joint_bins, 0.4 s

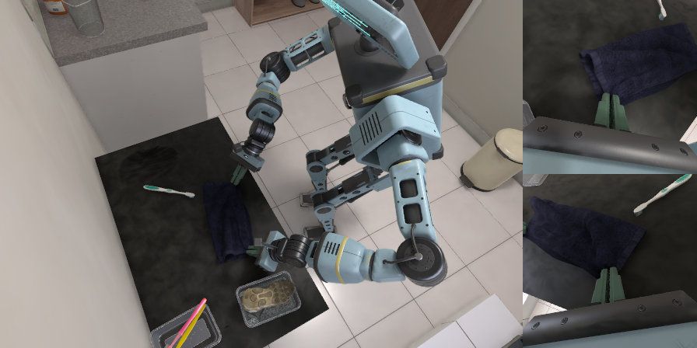R joints 84 2 -84 86 -151 56 40, 504 178 764, 44 52 -73, 77 -64 0, 3. L joints -38 90 32 112 -106 19 3, 455 441 763, 56 -27 -78, -42 -91 1, 4. Torso joints 380. Camera 518 773 1796, -9 -51 -85, -100 5 7

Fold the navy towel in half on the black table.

147 120 142 124 151 142 117 0 151 122 146 134 152 164 114 0 128
